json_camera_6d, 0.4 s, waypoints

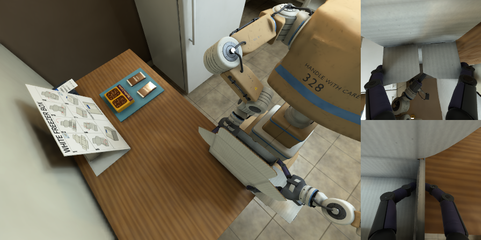R 152 114 743, -47 74 48, -68 -65 34, 8, tips 0 -17 145, 0 8 146. L 328 208 655, -50 -21 84, -74 60 -29, 126, tips 0 87 139, 0 -85 141. Base. Camera 1574, -8 -45 -89
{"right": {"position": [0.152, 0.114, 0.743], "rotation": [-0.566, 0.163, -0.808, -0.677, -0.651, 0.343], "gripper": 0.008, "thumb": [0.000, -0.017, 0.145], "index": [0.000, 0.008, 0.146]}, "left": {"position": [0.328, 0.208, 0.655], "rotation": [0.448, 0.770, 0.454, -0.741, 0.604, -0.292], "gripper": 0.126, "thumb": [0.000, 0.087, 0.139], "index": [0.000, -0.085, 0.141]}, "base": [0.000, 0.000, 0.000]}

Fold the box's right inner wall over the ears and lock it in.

{"right": {"position": [0.152, 0.113, 0.741], "rotation": [-0.576, 0.144, -0.805, -0.674, -0.641, 0.367], "gripper": 0.000, "thumb": [0.000, 0.013, 0.128], "index": [0.000, -0.036, 0.111]}, "left": {"position": [0.328, 0.208, 0.655], "rotation": [0.447, 0.771, 0.453, -0.741, 0.603, -0.295], "gripper": 0.126, "thumb": [0.000, 0.075, 0.145], "index": [0.000, -0.066, 0.149]}, "base": [0.000, 0.000, 0.000]}
